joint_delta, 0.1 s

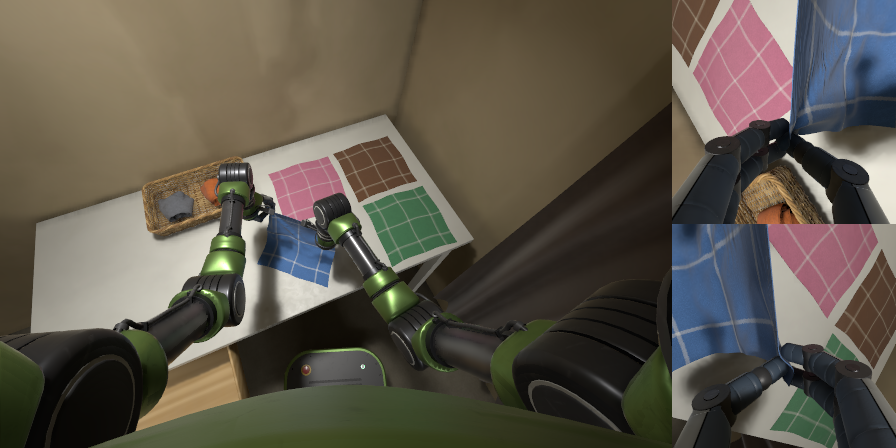R joints -28 9 83 11 -95 51, 523 -15 950, 48 -13 -87, 79 -38 49, 0, tips 0 -4 143, 12 6 145, -12 5 145. L joints 2 20 67 -2 -99 -30, 623 198 949, 40 -28 -87, -79 38 -49, 0, tips 0 4 145, 12 -4 147, -12 -4 147. Torso joints 827. Base. Head -3 62. Camera 99 -2 1814, 47 -3 -88, -5 -100 0

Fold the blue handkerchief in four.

R532535430518510465500t500510495i500491496m500492497 L485565377492533518500t500483491i500513493m500514493 B500500500
